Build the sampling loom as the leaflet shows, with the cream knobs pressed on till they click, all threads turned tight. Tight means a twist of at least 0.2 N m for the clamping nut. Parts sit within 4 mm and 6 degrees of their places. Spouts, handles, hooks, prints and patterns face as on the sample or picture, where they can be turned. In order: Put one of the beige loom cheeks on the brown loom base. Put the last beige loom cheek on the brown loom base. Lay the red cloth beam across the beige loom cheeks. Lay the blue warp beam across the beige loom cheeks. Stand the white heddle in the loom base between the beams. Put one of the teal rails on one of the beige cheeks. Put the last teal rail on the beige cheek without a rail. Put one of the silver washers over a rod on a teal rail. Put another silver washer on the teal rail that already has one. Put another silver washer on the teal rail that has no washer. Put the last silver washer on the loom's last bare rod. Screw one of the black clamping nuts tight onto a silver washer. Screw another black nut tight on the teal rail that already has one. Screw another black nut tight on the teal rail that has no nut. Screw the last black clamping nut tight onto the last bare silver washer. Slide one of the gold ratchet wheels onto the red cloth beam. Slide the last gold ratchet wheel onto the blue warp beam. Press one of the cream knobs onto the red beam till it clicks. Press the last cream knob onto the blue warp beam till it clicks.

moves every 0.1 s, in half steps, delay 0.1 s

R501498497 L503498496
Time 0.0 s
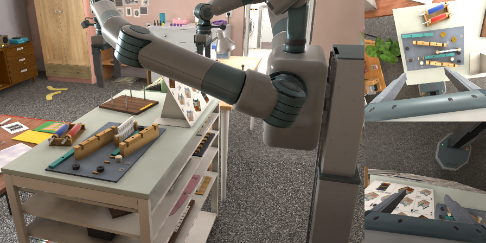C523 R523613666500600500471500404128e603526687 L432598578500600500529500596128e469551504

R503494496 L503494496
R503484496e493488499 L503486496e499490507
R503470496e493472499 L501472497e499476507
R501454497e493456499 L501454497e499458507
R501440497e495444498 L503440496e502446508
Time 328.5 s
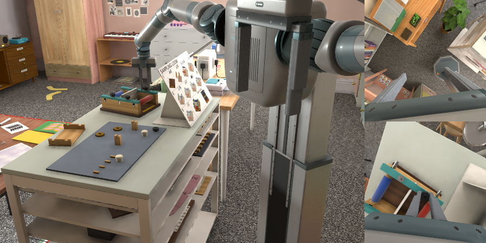C523 R445656737500600500600500494027e491542683 L537557402500600500455500589128e606530373

R502502499500542500500
R502502499500542500500
R502502499500542500500
R502502499500542500500
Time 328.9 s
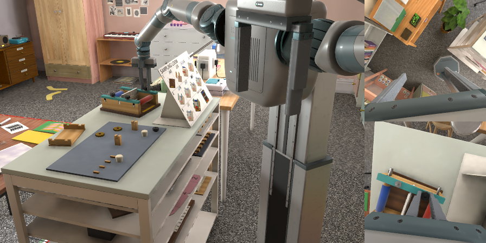C523 R445656737500600500596500472027e491542683 L537557402500600500455500589128e606530373

R502502499500542500500
R502502499500542500500
R502502499500542500500
R502502499500542500500
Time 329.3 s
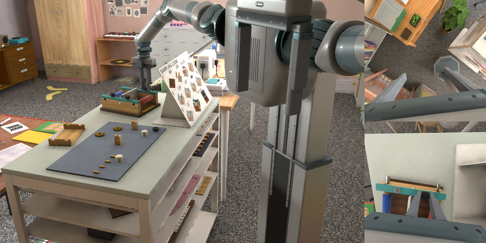C523 R445656737500600500587500451027e490542683 L537557402500600500455500589128e606530373

R502502499500542500500
R502502499500542500500
R502502499500542500500
R502502499500542500500
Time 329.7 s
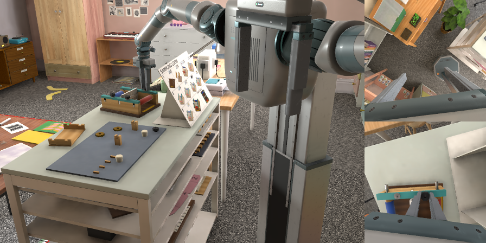C523 R445656737500600500575500434027e490542683 L537557402500600500455500589128e606530373

R502502499500542500500
R500502500500542500500
R500502500500542500500
R500502500500542500500
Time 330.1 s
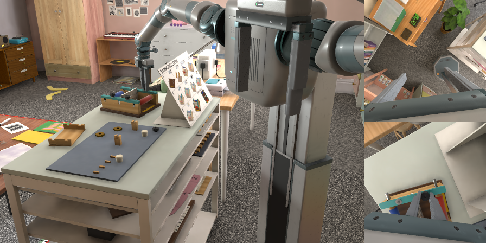C523 R445656737500600500558500419027e490541682 L537557402500600500455500589128e606530373

R500502500500542500500
R500502500500542500500
R500502500500542500500
R500502500500542500500
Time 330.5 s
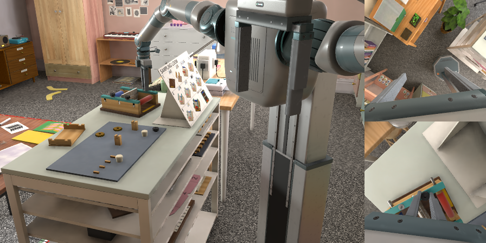C523 R445656737500600500539500408027e489541682 L537557402500600500455500589128e606530373

R500502500500542500500
R500502500500542500500
R500502500500542500500
R500502500500542500500
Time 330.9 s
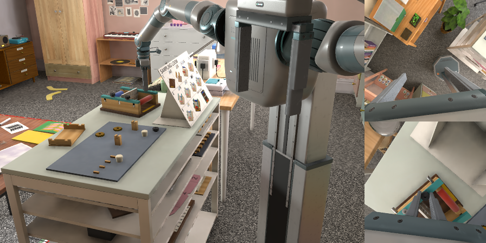C523 R445656737500600500518500402027e488541682 L537557402500600500455500589128e606530373

R500502500500542500500
R500502500500542500500
R500502500500542500500
R500502500500542500500
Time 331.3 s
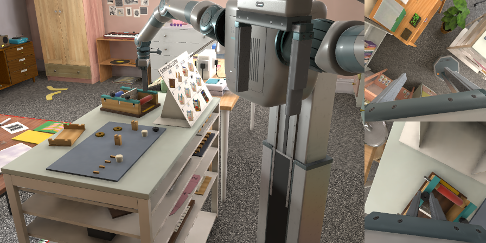C523 R445656737500600500496500400027e488541682 L537557402500600500455500589128e606530373

R500502500500542500500
R500502500500536500500
R500502500500528500500
R500502500500518500500
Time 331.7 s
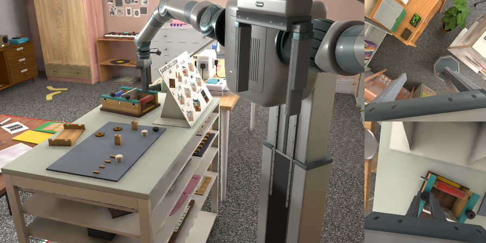C523 R445656737500600499475500403027e488541681 L537557402500600500455500589128e606530373

hold
hold
hold
hold
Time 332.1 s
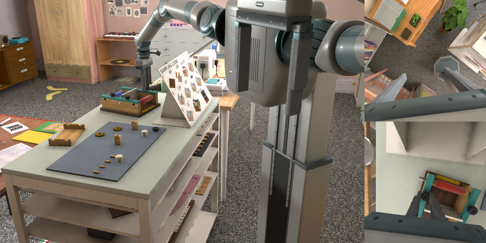C523 R445656737500600499467499405027e487541681 L537557402500600500455500589128e606530373

R503498501
hold
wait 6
R502498499500494500512
R502500499500458500500
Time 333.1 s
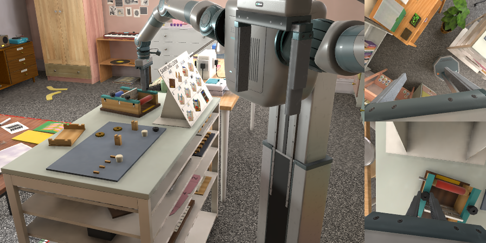C523 R445656737500600499467499405027e487541681 L537557402500600500455500589128e606530373

R500500500500416500500
R502502499500380500500
R502500499501364502500
R502498499501356502500
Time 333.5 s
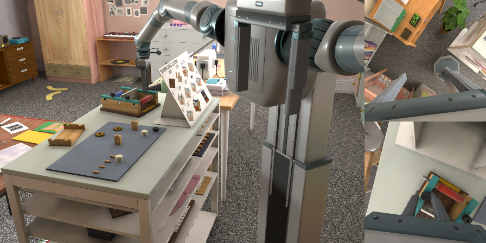C523 R445656737500600499499499400039e488541682 L537557402500600500455500589128e606530373

R503498501501354502500
R502496499500354500500
R503498501502354499500
R503498498502354499500
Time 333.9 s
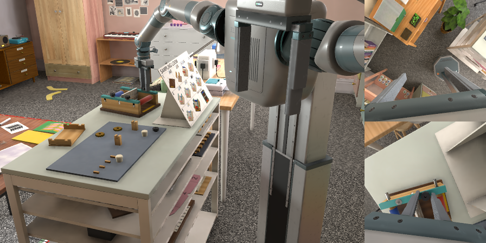C523 R445656737500600500568500426039e489541682 L537557402500600500455500589128e606530373

R503498498500354500500e510504505
R504498500500354500500
R503496501500360500500
R503498501500390500500
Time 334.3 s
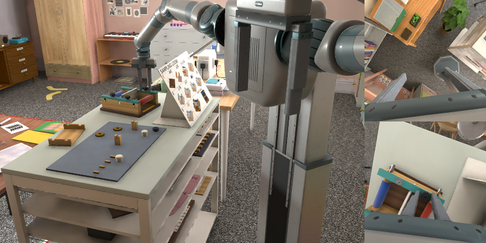C523 R445656737500600500600500494039e490542683 L536557402500600500455500589128e606530373

R502498499500428500461
R503498498500474500500
R503498498500508500500
R502498499500528500500
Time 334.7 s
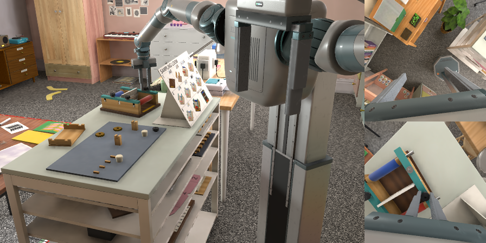C523 R445656738500600500591500540027e491542683 L537557402500600500455500589128e606530373

R502498499500538500500
R502498499500540500500
R502498499500542500500
R502498499500542500500
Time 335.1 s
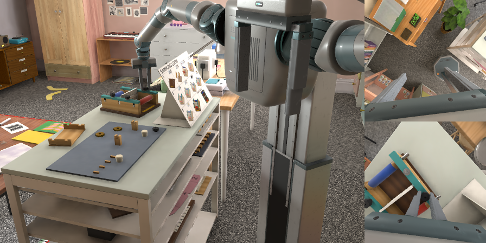C523 R445656738500600500597500525027e490542683 L537557402500600500455500589128e606530373

R502498499500542500500
R502498499500542500500
R502498499501542502500
R502498499501542502500
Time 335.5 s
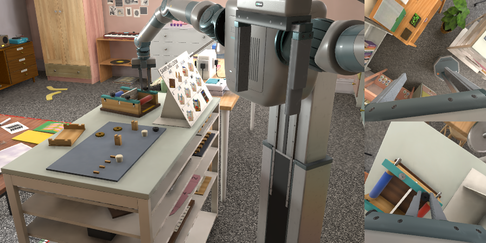C523 R445656738500600500600500504027e490542682 L537557402500600500455500589128e606530373

R502498499501542502500
R502498499500500500500
hold
hold
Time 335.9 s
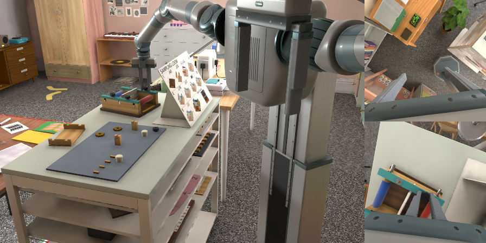C523 R445656738500600500599500485027e489542682 L537557402500600500455500589128e606530373

hold
hold
R502498499500500500500
R502498499500512500500
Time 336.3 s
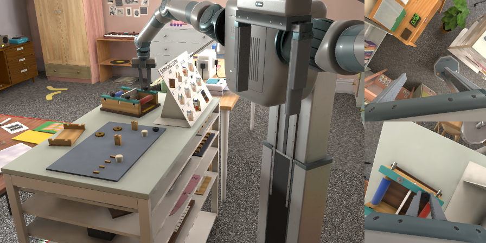C523 R445656738500600500600500492027e489542682 L537557402500600500455500589128e606530373

R502500499500524500500
R502500499500526500500
hold
hold
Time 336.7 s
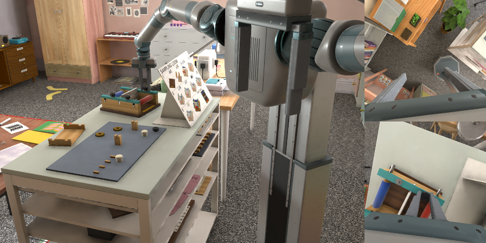C523 R445656738500600500599500484027e489542682 L537557402500600500455500589128e606530373

R502500499500506500500
hold
hold
R502500499500504500512
hold
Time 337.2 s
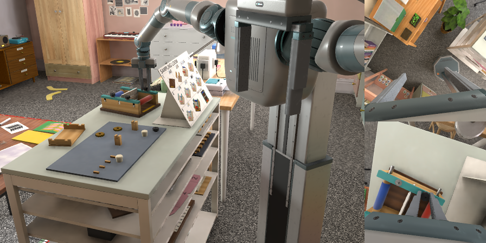C523 R445656738500600500598500481027e489542682 L537557402500600500455500589128e606530373

hold
hold
hold
hold
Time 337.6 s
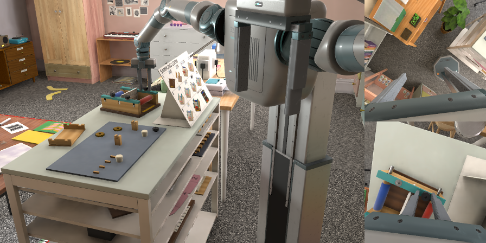C523 R445657737501600500598499480039e489542682 L536557402500600500455500589128e606530373

hold
hold
R504498500
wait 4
R502478499500494500500
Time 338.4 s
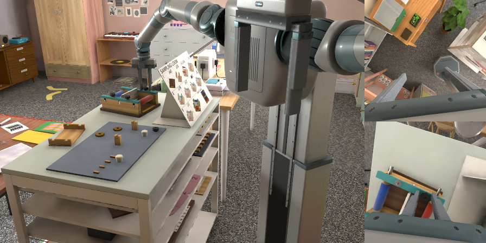C523 R445657737501600500598499480039e489542682 L537557402500600500455500589128e606530373

R502460499500488500500
R502450496500476500500
R504452491500464500500
R503462479500454500500
